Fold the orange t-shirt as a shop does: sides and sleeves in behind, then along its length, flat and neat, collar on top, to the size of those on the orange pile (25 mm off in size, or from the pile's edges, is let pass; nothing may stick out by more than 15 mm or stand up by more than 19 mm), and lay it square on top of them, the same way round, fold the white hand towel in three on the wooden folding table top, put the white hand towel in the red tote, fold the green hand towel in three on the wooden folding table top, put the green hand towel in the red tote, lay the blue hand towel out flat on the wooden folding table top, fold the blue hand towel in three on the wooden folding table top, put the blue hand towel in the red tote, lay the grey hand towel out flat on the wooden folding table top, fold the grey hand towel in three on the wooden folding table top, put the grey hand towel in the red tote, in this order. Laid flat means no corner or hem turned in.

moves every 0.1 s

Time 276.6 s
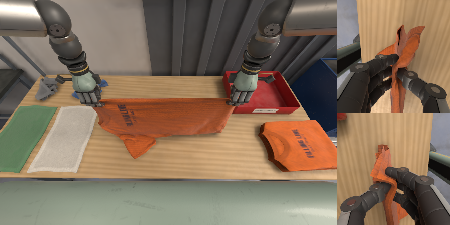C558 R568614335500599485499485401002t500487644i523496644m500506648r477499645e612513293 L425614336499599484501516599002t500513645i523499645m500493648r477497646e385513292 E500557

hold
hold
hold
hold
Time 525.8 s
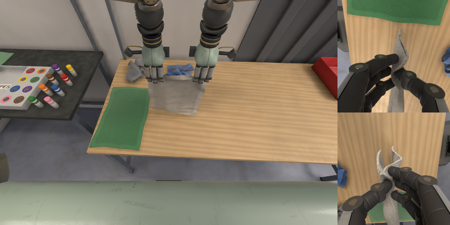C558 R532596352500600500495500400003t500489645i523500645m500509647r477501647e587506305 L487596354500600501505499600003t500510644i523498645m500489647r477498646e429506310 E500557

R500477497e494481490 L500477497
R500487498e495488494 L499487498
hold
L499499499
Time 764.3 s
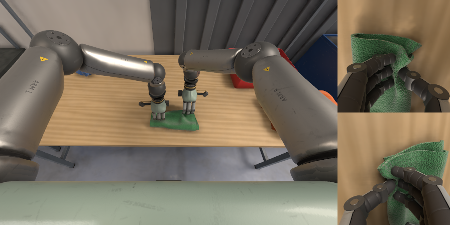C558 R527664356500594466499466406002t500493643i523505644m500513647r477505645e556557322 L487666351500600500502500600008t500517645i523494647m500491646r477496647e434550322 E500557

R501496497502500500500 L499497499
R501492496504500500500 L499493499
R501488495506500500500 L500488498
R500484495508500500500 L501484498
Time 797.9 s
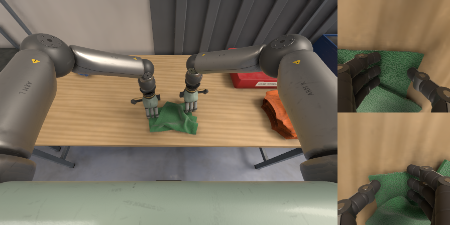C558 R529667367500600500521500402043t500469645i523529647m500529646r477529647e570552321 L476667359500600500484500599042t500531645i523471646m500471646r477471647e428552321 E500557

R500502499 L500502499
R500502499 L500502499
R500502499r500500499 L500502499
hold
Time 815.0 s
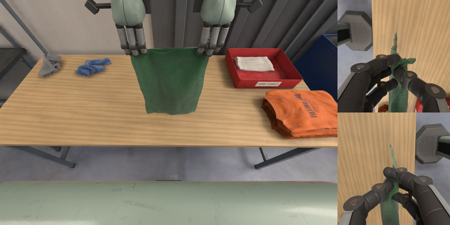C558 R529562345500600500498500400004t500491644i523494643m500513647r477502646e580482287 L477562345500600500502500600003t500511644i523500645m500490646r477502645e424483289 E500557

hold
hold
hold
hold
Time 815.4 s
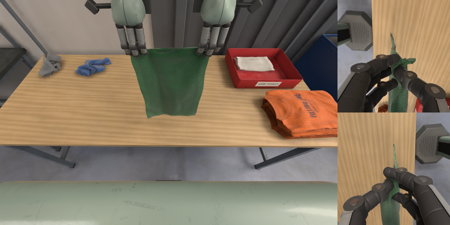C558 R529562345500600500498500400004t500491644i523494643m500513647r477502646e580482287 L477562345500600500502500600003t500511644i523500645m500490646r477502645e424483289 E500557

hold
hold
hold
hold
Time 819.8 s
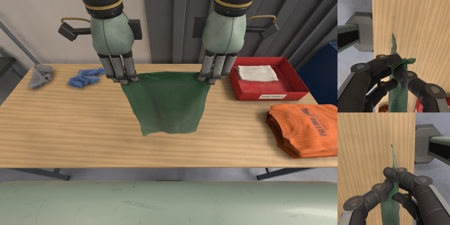C558 R526562317500600500499500400004t500491644i523494643m500513647r477502646e592481279 L474562317501600500501500600003t500511644i523500645m500490646r477502645e407482280 E500557

hold
hold
hold
hold
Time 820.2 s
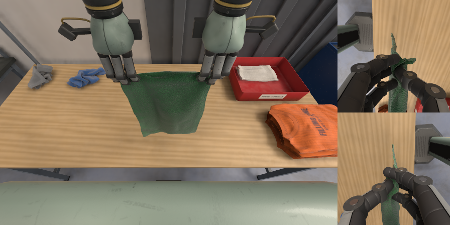C558 R526562317500600500499500400004t500491644i523494643m500513647r477502646e592481278 L474562317500600500501500600003t500511644i523500645m500490646r477502645e407482280 E500557

hold
hold
R500501492 L500501492
R500502484499500500500 L500502484499500500500
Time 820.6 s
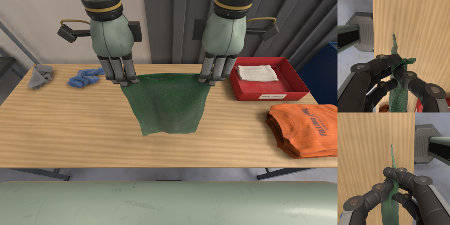C558 R526562316500600500499500400004t500491644i523494643m500513647r477502646e592481278 L474562316500600500501500600003t500511644i523500645m500490646r477502645e406482280 E500557

R500504475498500500500 L500504475498500500500
R499505469498500500500 L500505469498500500500
R499506467498500500500 L500506467498500500500
R500506467497500500500e510503496 L500507467497500501500
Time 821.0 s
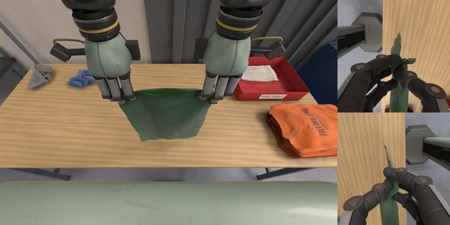C558 R526565303500600497499497400004t500491644i523494643m500513647r477502646e597483278 L474565303500600497501503600003t500511644i523500645m500490646r477502645e402484279 E500557

R500509469496500501500 L500509469496500501500
R500513472496500501500 L500513473496500500500e493505502
R500518481496500500500 L500518482496500500500e495507506
R500522492497500500500 L500522491496500500500e499509512
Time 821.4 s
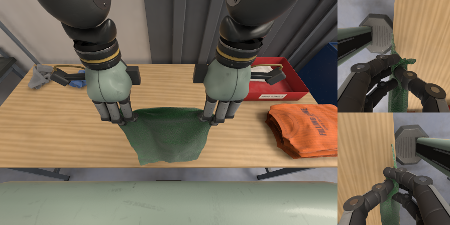C558 R526572293500600492500492400004t500491644i523494643m500513647r477502646e600485279 L474572293500600492501509600003t500511644i523500645m500490646r477502645e400486280 E500557

R500525505 L499524504498500500500e502510516
R500525515500500500500 L500524515501500500500e505508516
R500524520502500500500 L500524520503500500500e506508516
R500522521504500500500 L500523521504500500500e506509515
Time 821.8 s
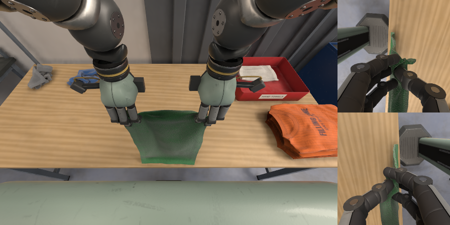C558 R526583300500600492500492400004t500491644i523494643m500513647r477502646e597489285 L474583300500600493501507600003t500511644i523500645m500490646r477502645e402490286 E500557

R500521521504501500500 L500521521504499500500e506509514
R500522521504500500500 L500521521504500500500e507509515
R500522522505500500500 L500522521504500500500e507509515
R501522522505500500500 L500522522504500499500e507510514
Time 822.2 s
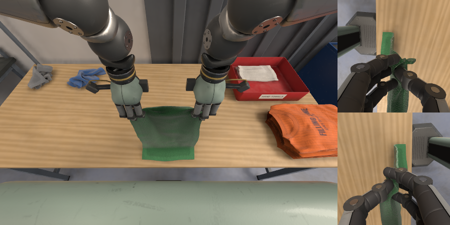C558 R526593310500600498499498400004t500491644i523494643m500513647r477502646e594493292 L474593310500600498500502600003t500511644i523500645m500490646r477502645e405494293 E500557

R501521522504500500500 L500522522504500500500
R500521522504500500500 L500522522504500500500
R500522522504500500500 L500522521504500500500
R500522521504500500500 L500521521505500500500
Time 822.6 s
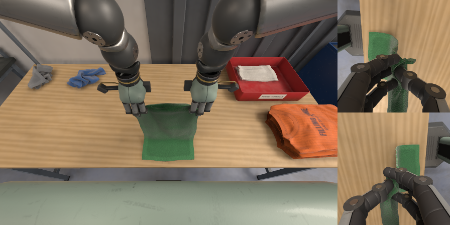C558 R526602319500600503500503400004t500491644i523494643m500513647r477502646e591498298 L474602319500600502501498600003t500511644i523500645m500490646r477502645e408499299 E500557

R500522522505500501500 L500521522505500500500
R500521522505501501500 L500521521504500499500
R500522522504501500500e491511511 L501522522504500499500
R500522521504500500500 L500522522504500500500e509512511
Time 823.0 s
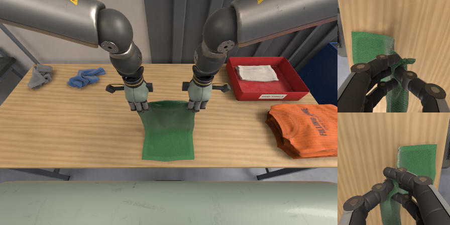C558 R526613330500600509499509400004t500491644i523494643m500512647r477501646e588504303 L474613331500600509501491600003t500511644i523500645m500490646r477502645e410505304 E500557

R500522521504500500500 L500522521504500500500
R501522521504500500500 L500521521504500500500
R500522522504500500500 L500522521504500500500
R500521522505500500500 L500522522505500500500
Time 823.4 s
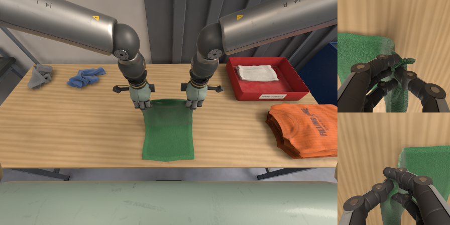C558 R526622339500599513499513401004t500491644i523494643m500512646r477501646e585510308 L474621339500599513501487599003t500511644i523500645m500490646r477502645e414511309 E500557

R500521522505500500500 L500522522505500500500
R500522521504500500500 L500522521504500500500
R500522521504500500500 L500522521504500500500
R500522522504500500500 L500522522504499499500
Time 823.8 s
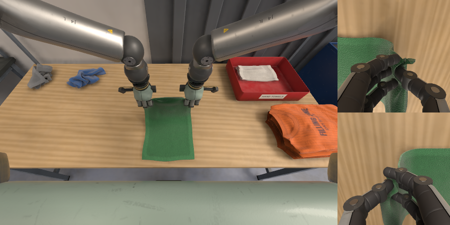C558 R526633351501598520500520402004t500491644i523494643m500512646r477501646e582517313 L474633351500598520501480598003t500511644i523500645m500490646r477502645e417518313 E500557

R500521522504500501500e502530510 L500521522504500499500e499530510
R500521522505500501500e506538510 L500522522504500500500e496537510
R501523522505501500500e501532509 L500522521504500500500e501531508
R501523522504500500500e495524507 L500522521505500500500
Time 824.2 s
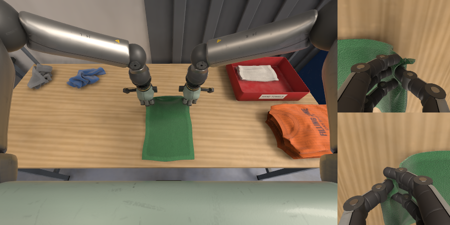C558 R526642359500597525499525403004t500491644i523494643m500512646r477501646e582530316 L474642360500597524501476597003t500511644i523500645m500490646r477502645e417531317 E500557

R500521521504500500500e496526506 L500521522505500500500
R500521521504500500500e497529505 L501522522504500500500e503528505
R500522521504500500500 L500522522504500500500e502530504
R500522522504500500500r500496498 L499522522504500500500
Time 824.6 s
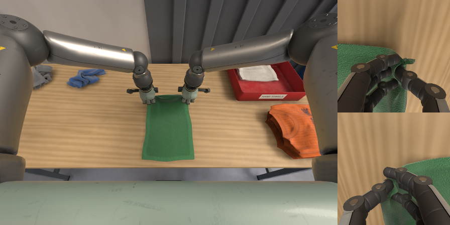C558 R526653371500595530500530405004t500491644i523494643m500512646r477501646e580541319 L474653371500595530501470595003t500511644i523500645m500490646r477502645e419542319 E500557

R500519524504500500500 L500519524504500500500
R500517525503500500500e492526503 L500517524503500500500
R501512521502500500500e494524502 L501513520e509518502
R501509514502500500500e493515501 L501508515502500500500e504518501
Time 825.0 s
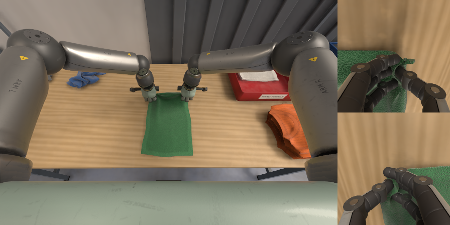C558 R526660381500594533500533406004t500491644i523494643m500512646r477501646e577550320 L474660381500594533501467594003t500511644i523500645m500490646r477502645e423549320 E500557

R500503506 L500503507e502513500
R499500500 Le501505500
hold
hold
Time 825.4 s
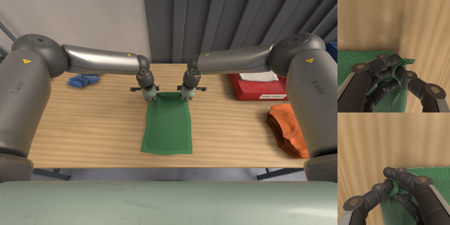C558 R526661382500594534500534406004t500491644i523494643m500512646r477501645e576551320 L474661382500594534501466594003t500511644i523500645m500490646r477502645e424552321 E500557

R501498500
hold
R501500500 L500500500
R501500501 L500500501
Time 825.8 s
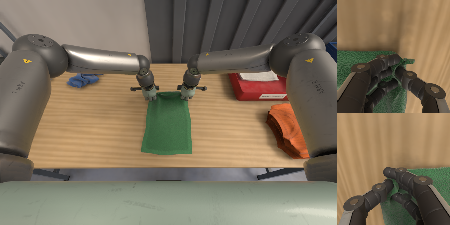C558 R526661382500594534500534406004t500491644i523494643m500512646r477501646e576551320 L474661383500594534501466594003t500511644i523500645m500490646r477502645e424552321 E500557

R500500502 L500501502
R500500502 L500501502
hold
hold
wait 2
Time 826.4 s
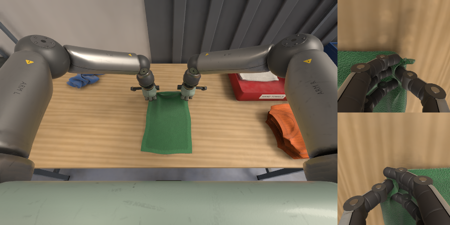C558 R527661383500594534500534406004t500491644i523494643m500512646r477501645e575552320 L474661384500594534501466594003t500511644i523500645m500490646r477502645e424552321 E500557

R500501500499501500500 L500500499499499499500
R500503500497501500500 L500502500497499499500
R500505500496500501500 L499505501496500500500
R500506501495500501500 L500506500494500500500
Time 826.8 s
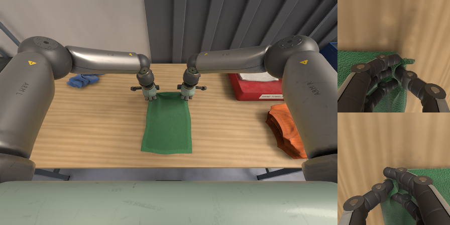C558 R527663384500595531499531405004t500491644i523494643m500512646r477501646e574553320 L474663384500595531500469595003t500511644i523500645m500490646r477502645e426553321 E500557

R500506499492500500500 L501505499492500500500
R500505498491500500500 L500504499491500500500
R500504499491500500500 L499504499491500500500
R500503499490500500500 L499504499491500500500
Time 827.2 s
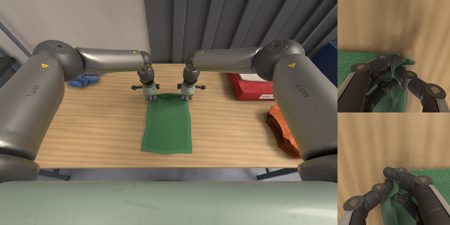C558 R527665384500598520499520402004t500491644i523494643m500512647r477501646e568556321 L474665384500598520500480598003t500511644i523500645m500490646r477502645e432556321 E500557

R500503499490500500500 L500504500491500500500
R500503500491500500500 L500503500490500501500
R501502500493500500500 L500502500492500501500
R501501499495500500500 L500501499495500500500
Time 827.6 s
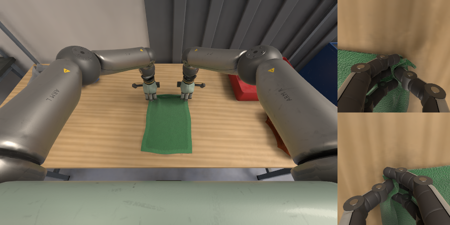C558 R526667384499600505499505400004t500492644i523494643m500513647r477501646e558559321 L474667384500600504500496600003t500511644i523500645m500490646r477502645e443560322 E500557

R501501499497500499500
L499501498499500500500
hold
hold
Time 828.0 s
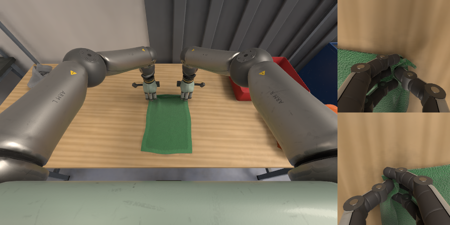C558 R526667384500600502499502400004t500492644i523494643m500513647r477501646e554561321 L474667384501600502500498600003t500511644i523500645m500490646r477502645e445561322 E500557

hold
R501499498
hold
hold
R501500498
L500500498
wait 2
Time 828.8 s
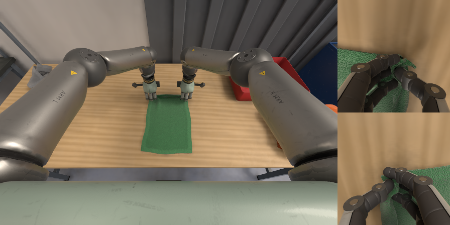C558 R526667384500600502499502400004t500492644i523494643m500513647r477501646e554561321 L474666384500600502500498600003t500511644i523500645m500490646r477502645e445561321 E500557

R501500498
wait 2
R500500499 Lr500503499
Rt500502498i500508503m500498499r500504500 Lt500497498i500494501m500501499r500495501
R501500499t500486501i500525504m500511500r500520502 L499501499t500512501i500483502m500487501r500483502
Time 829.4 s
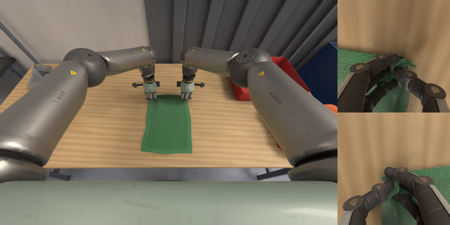C558 R526667384500600502499502400005t500491644i523498645m500514647r477504646e554561321 L474667384500600502500498600004t500511644i523498645m500489646r477500645e445561321 E500557

R501500500t500473501i500536503m500518500r500526501 L499501500t500525501i500470502m500482501r500470502
Rt500472501i500528501m500521500r500529500 L500500500t500527501i500474501m500476500r500468501
R500499499t500481501i500518500m500520500r500521500 L500499500t500519500i500481500m500482499r500475500
R500499499t500491500i500511499m500515499r500517499 Lt500509500i500488500m500486499r500482499
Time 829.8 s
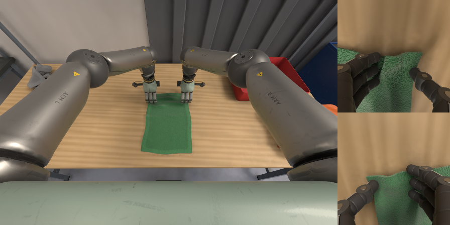C558 R527667385500600502499502400053t500465645i523530647m500535646r477533647e553561321 L474667385500600502500498600053t500536645i523469647m500466646r477468647e446561321 E500557

R500499499m500511499r500511499 L499499499i500493500m500495500r500487499
R500499499i500504500r500508500 L499499500t500501500m500500501
R500499500m500503500r500504500 L500500500m500502501
Rt500501500i500499500m500504500r500503500 Lm500502500r500503501
